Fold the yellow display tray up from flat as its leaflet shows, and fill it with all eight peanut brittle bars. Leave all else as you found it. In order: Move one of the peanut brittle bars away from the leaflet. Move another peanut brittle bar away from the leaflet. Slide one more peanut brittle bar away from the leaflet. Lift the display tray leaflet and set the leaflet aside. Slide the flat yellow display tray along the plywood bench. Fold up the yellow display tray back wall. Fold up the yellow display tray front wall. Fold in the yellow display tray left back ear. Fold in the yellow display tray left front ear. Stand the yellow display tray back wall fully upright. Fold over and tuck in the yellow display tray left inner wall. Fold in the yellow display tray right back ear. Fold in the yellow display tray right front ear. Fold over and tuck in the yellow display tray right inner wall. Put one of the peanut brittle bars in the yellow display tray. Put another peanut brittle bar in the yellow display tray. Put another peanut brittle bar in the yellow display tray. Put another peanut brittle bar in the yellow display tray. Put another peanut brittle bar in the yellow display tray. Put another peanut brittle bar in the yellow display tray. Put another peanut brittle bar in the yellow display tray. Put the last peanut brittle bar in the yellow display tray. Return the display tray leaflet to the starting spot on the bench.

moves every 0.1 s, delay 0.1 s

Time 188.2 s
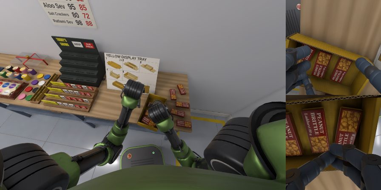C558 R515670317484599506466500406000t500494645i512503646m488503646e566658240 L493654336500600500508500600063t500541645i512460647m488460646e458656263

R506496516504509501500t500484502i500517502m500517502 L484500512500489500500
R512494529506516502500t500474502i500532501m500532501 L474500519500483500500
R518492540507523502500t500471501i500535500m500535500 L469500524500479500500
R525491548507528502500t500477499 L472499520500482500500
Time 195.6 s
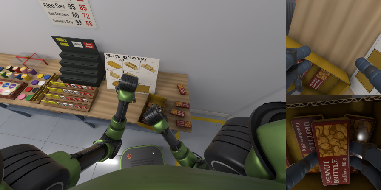C558 R515685317492600503466500406040t500472645i512529647m488529647e568658239 L482655344500600500483500598063t500541645i512460647m488460646e457655267

hold
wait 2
R499500499t500506499i500494499m500494499
R499498499t500499500i500499500m500499500
R500486499t500499500i500502500m500502500
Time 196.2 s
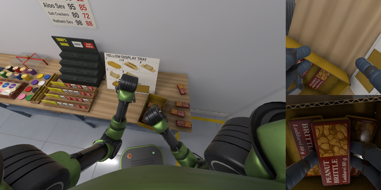C558 R515686317492600503466500406040t500472645i512529647m488529647e568658238 L482655344500600500483500598063t500541645i512460647m488460646e457655267

R500470499t500498500i500503500m500503500
R502455501500501500500t500497500i500504500m500504500
R506448505500503499500t500492500i500507500m500507500
R519455518500508499500t500488500i500510500m500510500
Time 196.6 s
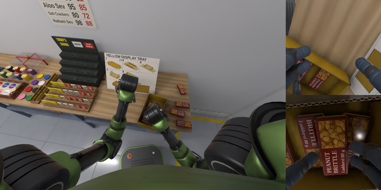C558 R515681317492600503466500406045t500469645i512531647m488531647e566658240 L482655344500600500483500598063t500541645i512460647m488460646e457655267

R534467532499514499500
R546480544499520498500
R553487549499523498500
R555492551499524498500
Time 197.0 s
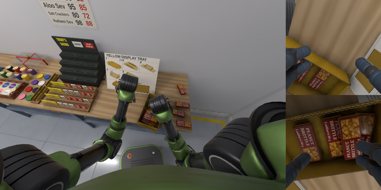C558 R525666326493600503453500412066t500458645i512541647m488541647e557660249 L482655344500600500483500598063t500541645i512460647m488460646e458655268

R556495552499524498500
R556497553499524498500
R557498553499524497500
R557500553499524497500
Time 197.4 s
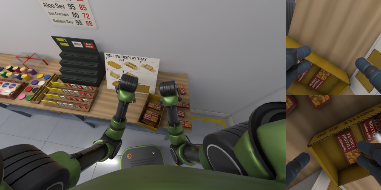C558 R543664344495600503431499427067t500457645i512542647m488541647e552660262 L482655344500600500483500598063t500541645i512460647m488460646e457655267

R557502553499524498500
R556504553499524498500
R556505552499524498500
R556507552499524498500
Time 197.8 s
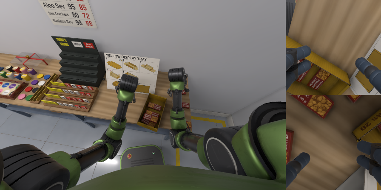C558 R561664361498600502414499449067t500457645i512542647m488541647e552656280 L482655344500600500483500598063t500541645i512460647m488460646e457655267

R555509551499523498500
R548518545499520498500
R539527536500516499500
R524536522500511499500
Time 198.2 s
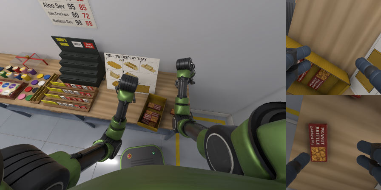C558 R579668378499600500404499473067t500457645i512542647m488541647e557650296 L482655344500600500483500598063t500541645i512460647m488460646e457655267

R512538511
R503529503
hold
hold
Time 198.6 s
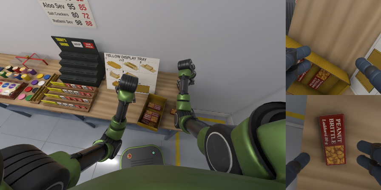C558 R585679384500600499402500482067t500457645i512542647m488541647e559648299 L482655344500600500483500598063t500541645i512460647m488460646e457655267

hold
R499500499
hold
hold
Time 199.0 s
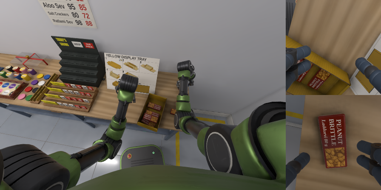C558 R585681384500600500402500482067t500457645i512542647m488541647e559649298 L482655344500600500483500598063t500541645i512460647m488460646e457655267

R498514499500499500500t500504500i500496500m500496500
R498527498t500505500i500495500m500495500
R498532498t500505500i500495500
R499527499t500505500i500495500m500495500
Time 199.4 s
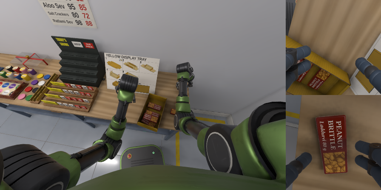C558 R585684384500600500402500481062t500460645i512539647m488539647e559649297 L482655344500600500483500598063t500541645i512460647m488460646e457655267

R499517499t500505500i500495500m500495500
Rt500505500i500495500m500495500
Rt500505500i500495500m500495500
Rt500505500i500495500m500494500
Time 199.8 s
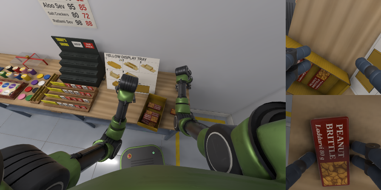C558 R585692384500600500402500481050t500466645i512533647m488533647e559650296 L482655344500600500483500598063t500541645i512460647m488460646e457655267

Rt500505500i500495500
Rt500505500i500494500m500494500
Rt500501500m500494500
Rt500503499i500497499m500497499
Rt500508498i500494498m500494498
R500498499t500514496i500491497m500491497
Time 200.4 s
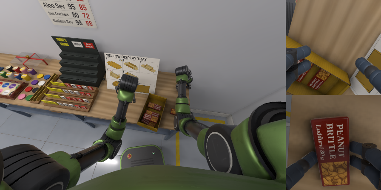C558 R585692384500600500402500481042t500470645i512529647m488529647e559650296 L482655344500600500483500598063t500541645i512460647m488460646e457655267

R500484499i500490498m500490498
R500467499t500513497i500490498m500489498
R499450499501499500500
R497442497
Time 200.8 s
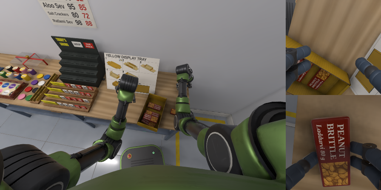C558 R585688384500600500402500481040t500472645i512529646m488529647e559650296 L482655344500600500483500598063t500541645i512460647m488460646e457655267

R487443489500494500500
R475449480500489500500
R459463467500481500500
R447475458500476500500
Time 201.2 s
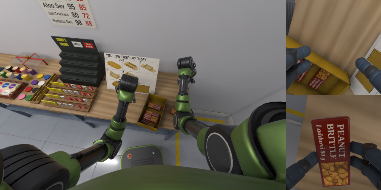C558 R580668380500600501404500473040t500472645i512529646m488529647e558649298 L482655344500600500483500598063t500541645i512460647m488460646e457655267

R440486452499473500500
R437491450499472500500
R437496449499471500500
R437500449500471500500
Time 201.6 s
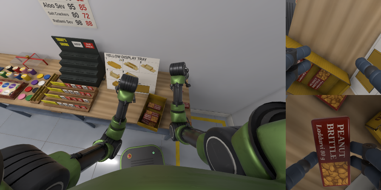C558 R561663365500600500416501446040t500472645i512529646m488529647e552654286 L482655344500600500483500598063t500541645i512460647m488460646e458655267

R437504449500470500500
R437507450500471500500
R437511450499471501500
R439514452499472501500
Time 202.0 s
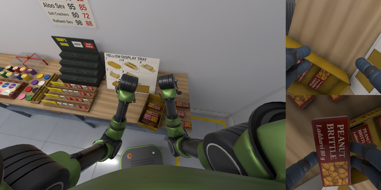C558 R540664349501600501439501421040t500472645i512529646m488529647e550659269 L482655344500600500483500598063t500541645i512460647m488460646e458655267

R446514457499475501500
R455513464499479501500
R471509477500486501500
R485504488500493501500
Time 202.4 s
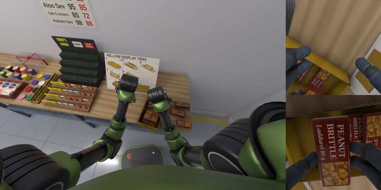C558 R523669336501600500463501407040t500472645i512529646m488529647e552660257 L482655344500600500483500598063t500541645i512460647m488460646e458655267

hold
hold
R499500499
hold
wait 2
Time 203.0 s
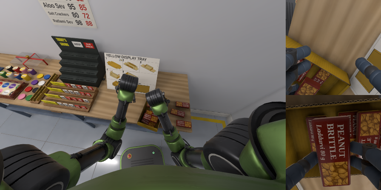C558 R521670334500600500466500406040t500472645i512529646m488529647e553660255 L482655344500600500483500598063t500541645i512460647m488460646e458655267

R500500499
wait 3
R500512500
R500524500
R500534500
R500536499
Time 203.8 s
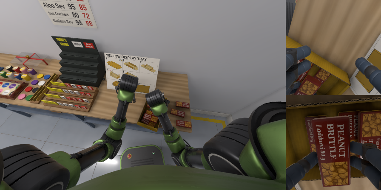C558 R521672334500600500466500406040t500472645i512529646m488529647e554660253 L482655344500600500483500598063t500541645i512460647m488460646e458655267

R500532499
R500525498
R498516494
R496509489
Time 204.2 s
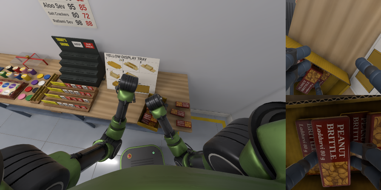C558 R521684334500600500466500406040t500472645i512529646m488529647e557660249 L482655344500600500483500598063t500541645i512460647m488460646e457655267

R494504485
R493501482
R494501481
R494500482
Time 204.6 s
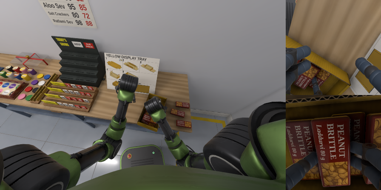C558 R520687330500600500466500406040t500472645i512529646m488529647e559660246 L482655344500600500483500598063t500541645i512460647m488460646e458655267

R496500487
R497501492
hold
hold
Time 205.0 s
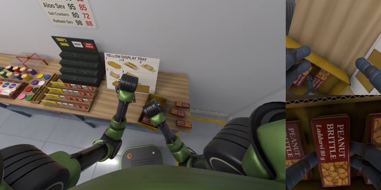C558 R518686326500600500466500406040t500472645i512529646m488529647e561659244 L482655344500600500483500598063t500541645i512460647m488460646e457655267

hold
Rt500510497i500492498m500492498
R500500499t500503499i500497499m500497499
R500486499t500499500i500501500m500501500
R500470499t500498500i500502500m500502500
R500452500t500497500i500503500m500503500
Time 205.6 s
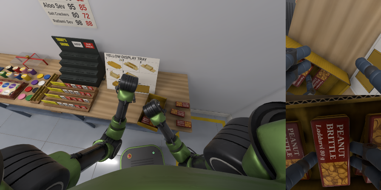C558 R518685325500600500466500406043t500470645i512530646m488530647e561659244 L482655344500600500483500598063t500541645i512460647m488460646e457655267

R503444503501502500500t500496500i500504500m500504500
R515444514501506501500t500494500i500505500m500505500
R529448527502512501500
R544454541504517502500
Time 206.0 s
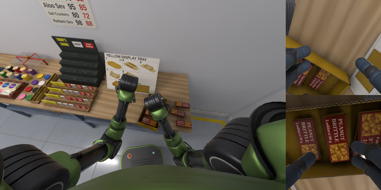C558 R519669327499600501464501407051t500466645i512534646m488533647e556660251 L482655344500600500483500598063t500541645i512460647m488460646e458655268

R554458550506520503500
R560461554507521503500
R563461555508520503500
R564461555508518503500
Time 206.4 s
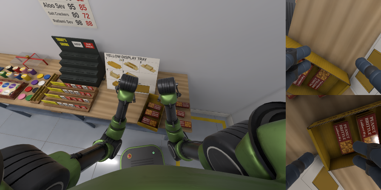C558 R535655342496600507446503416055t500463645i512536646m488535647e550659265 L482655344500600500483500598063t500541645i512460647m488460646e458655267

R566460554508516503500 L502499498
R566459552507515503500 L514500496500503500500
R567458550507514503500 L529500493500506500500
R568457548506512503500 L548501490500510500500
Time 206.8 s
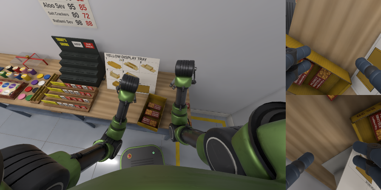C558 R559640363494598516429507430055t500463645i512536646m488535647e552655285 L484655343500600500484500599063t500541645i512460647m488460646e458655267

R569456547506511503500 L561502487500512500500
R569454545505510504500 L570503485500514500500
R569453542504509504500 L573504484500515500500
R569451540503508505500 L573506483500515499500
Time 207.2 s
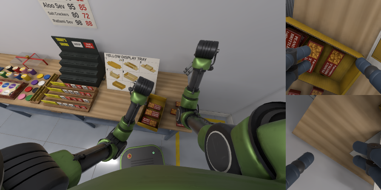C558 R582626379492597523420507440055t500463645i512536646m488535647e562645304 L504656340499600500498500600063t500541645i512460647m488460646e464654267

R569449537503508506500 L573508483500515499500
R569447535503507508500 L572510483500515499500
R569446532502507509500 L572512484500515499500
R570444529502507509500 L572513484500514499500
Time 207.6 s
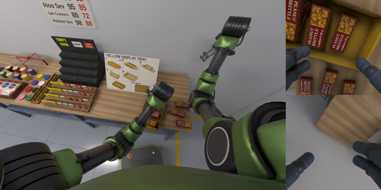C558 R604609392486596526415501447055t500463645i512536646m488535647e577628320 L529659335499600500515501599063t500541645i512460647m488460646e473651267

R570443526502507510500 L572515484500514499500
R568442523503507511500 L571517484501514499500
R565444520504507511500 L569519484501514499500
R555451516504507509500 L559526486500512499500
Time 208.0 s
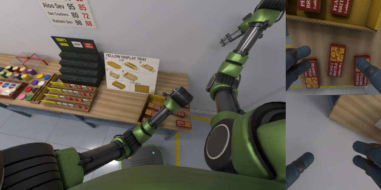C558 R628591402476593528412491454055t500463645i512536646m488535647e595606328 L553664330499600500531500595063t500541645i512460647m488460646e483647268

R543461512504506507500 L546533489500510499500
R525475507503504504500 L527539493
R511487503502502502500 L512539497
L502529499
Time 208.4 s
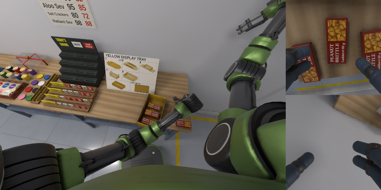C558 R641579406471590533410486459055t500463645i512536646m488535647e605587329 L567675327499600500541501591063t500541645i512460647m488460646e489643267

L499516499
hold
hold
hold
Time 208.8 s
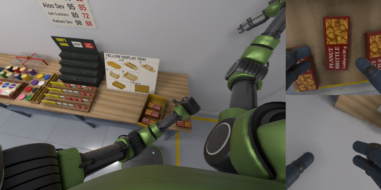C558 R642578406471590533410486459055t500463645i512536646m488535647e606585329 L568681327500600500541500591063t500541645i512460647m488460646e489644266

hold
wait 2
R498498498 L499498500
R498497498
hold
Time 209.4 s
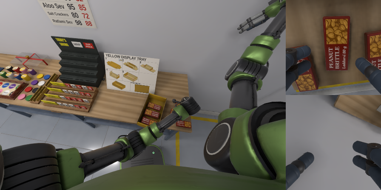C558 R642578406471590534410486459055t500463645i512536646m488535647e606585329 L568681327500600500541500591063t500541645i512460647m488460646e488644266

L499499499
hold
hold
L496514503500494500500t500495500i500505500m500505500
L494527507500489500500
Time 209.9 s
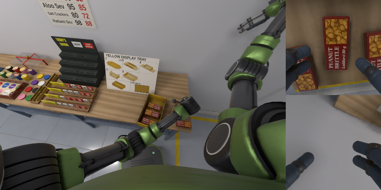C558 R641578406471590534410486459055t500463645i512536646m488535647e606585329 L568681327500600500541500591063t500541645i512460647m488460646e488644266

L494532507500489500500t500495500i500505500m500505500
L497527503t500495500i500505500m500505500
L498517500t500495500i500505500m500505500
L498509498t500495500i500505500m500505500
